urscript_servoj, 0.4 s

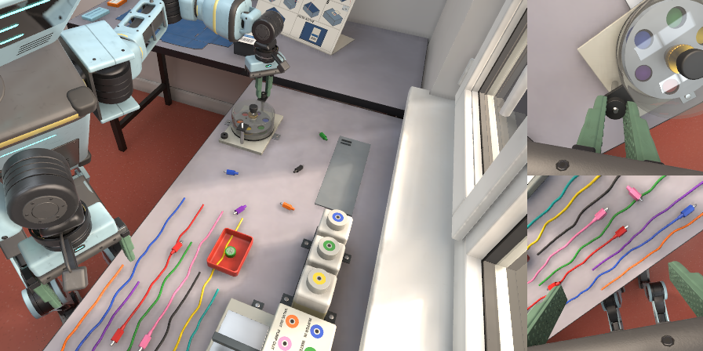R joints 144 10 -88 87 -72 96 -102, 498 9 199, 0 0 -100, 0 -100 0, 110. L joints 112 130 -80 106 98 -87 -44, 173 674 90, 0 0 -100, -35 -94 0, 20. Torso joints 254. Base. Camera 858 3 732, -48 49 -73, 67 74 6
servoj([2.5213, 0.1814, -1.5367, 1.5147, -1.2627, 1.6769, -1.7853]) # right
rq_move(0) # right
servoj([1.9625, 2.2738, -1.4008, 1.8576, 1.7148, -1.5157, -0.7606]) # left
rq_move(210) # left
set_torso([0.254])
set_base([0.000, 0.000, 0.0000])

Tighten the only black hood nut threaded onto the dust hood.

servoj([2.5202, 0.1816, -1.5373, 1.5144, -1.2633, 1.6762, -1.7860]) # right
servoj([2.0199, 2.2622, -1.4146, 1.8535, 1.6929, -1.5543, -1.7091]) # left
rq_move(254) # left
